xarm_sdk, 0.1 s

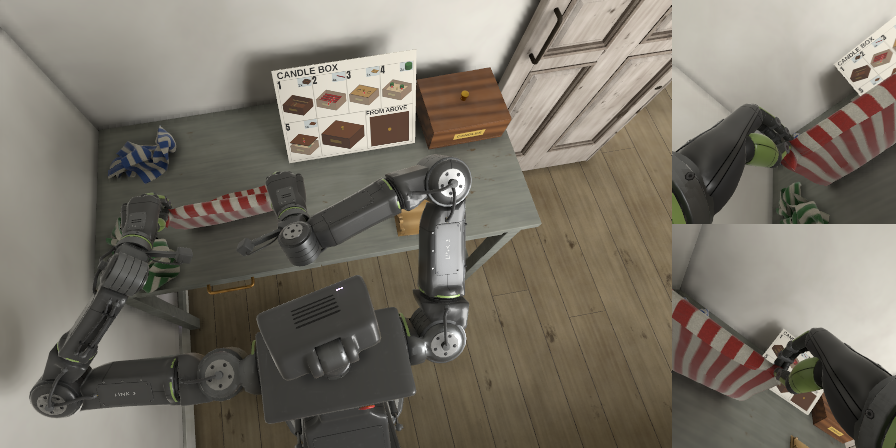R 402 59 1176, 43 4 -90, 90 9 43, 0, tips 18 42 123, 24 57 126, 9 55 125, -10 43 56, -22 42 51. L 402 318 1176, 42 -3 -91, -90 6 -43, 0, tips 16 -48 121, 22 -58 126, 3 -51 123, -10 -43 56, -22 -41 51. Base. Camera -38 -5 2052, 36 -5 -93, -18 -98 -2
right.set_servo_cartesian([401.7, 58.8, 1175.8, 154.3, 0.4, 95.8])
right.set_gripper_position(0)
right.move_thumb(17.7, 41.9, 122.8)
right.move_index(23.6, 57.2, 125.6)
right.move_middle(9.4, 55.1, 125.0)
right.move_ring(-10.1, 42.6, 56.2)
right.move_little(-21.9, 41.6, 51.2)
left.set_servo_cartesian([402.0, 317.5, 1175.8, -154.8, -0.2, -93.7])
left.set_gripper_position(0)
left.move_thumb(15.6, -47.8, 121.1)
left.move_index(22.2, -57.5, 125.7)
left.move_middle(3.5, -51.4, 122.8)
left.move_ring(-10.2, -43.2, 56.1)
left.move_little(-21.7, -41.3, 51.2)
base.move(0.0, 0.0, 0.0)

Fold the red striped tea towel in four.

right.set_servo_cartesian([400.8, 36.1, 1195.8, 153.5, 0.4, 95.8])
right.move_thumb(19.9, 71.1, 107.5)
right.move_index(20.4, 39.6, 118.0)
right.move_middle(4.8, 39.9, 116.6)
right.move_ring(-10.7, 42.1, 56.7)
right.move_little(-21.5, 41.6, 51.2)
left.set_servo_cartesian([401.0, 294.6, 1195.4, -153.7, 0.1, -94.1])
left.move_thumb(19.5, -71.0, 107.8)
left.move_index(19.9, -39.0, 117.5)
left.move_middle(4.8, -40.7, 116.9)
left.move_ring(-10.5, -43.3, 56.2)
left.move_little(-21.3, -41.3, 51.2)
base.move(0.1, -0.2, 0.0)
